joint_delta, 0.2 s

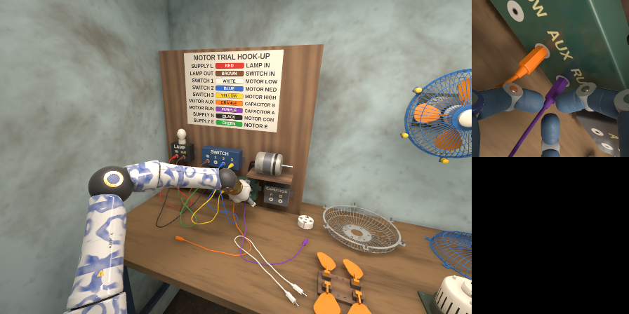R joints 135 -43 104 98 88 40 -3, 703 -57 83, 76 -6 -65, 27 -88 40, 14, tips 0 -16 132, 13 7 132, -13 8 132. Torso joints 327. Base. Camera -66 -306 547, 88 35 -33, 37 -93 2

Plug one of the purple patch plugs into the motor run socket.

R455532470558501490468503t500498501i501500500m500500500 B500500500
